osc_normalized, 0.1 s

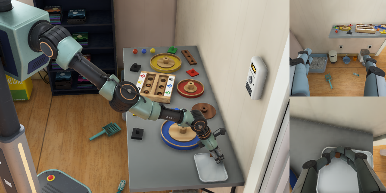R 344 -836 24, 23 -42 -88, -66 -73 17, 7, tips 0 -15 146, 12 6 147, -12 14 147. L 516 334 138, 61 -72 -34, -78 -62 -8, 126, tips 0 75 145, 12 -74 147, -12 -74 147. Base. Camera -709 -1155 1213, 65 43 -63, 56 -83 0

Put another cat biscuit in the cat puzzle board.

[0.000, 0.000, 0.000, 0.000, 0.000, 0.000, 1.00, 0.000, 0.000, 0.000, 0.000, 0.000, 0.000, 0.000, 0.000, 0.000, 0.000, 0.000, 0.000, 0.000, 0.000, 0.000, -1.00, 0.000, 0.000, 0.000, 0.000, 0.000, 0.000, 0.000, 0.000, 0.000, 0.000, 0.000, 0.000]
